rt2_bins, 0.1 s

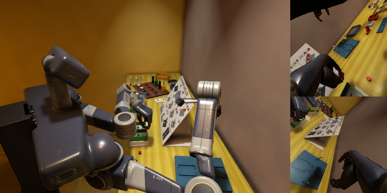R 532 -245 322, 16 -18 -97, 72 69 -1, 39, tips 15 9 124, 15 84 125, 6 43 74, -10 40 66, -22 39 60. L 438 88 151, 7 -15 -99, -48 86 -16, 5, tips 15 -32 124, 16 -58 125, 7 -45 63, -10 -42 56, -22 -41 51. Base. Camera -37 -644 795, 48 75 -46, 84 -55 -2

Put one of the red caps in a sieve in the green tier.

0 128 128 128 128 128 128 151 128 128 128 128 128 128 128 128 128 128 128 128 128 128 128 125 143 119 128 129 120 255 128 128 128 128 128 128 128 128 128 128 128 128 128 128 128 128 128 128
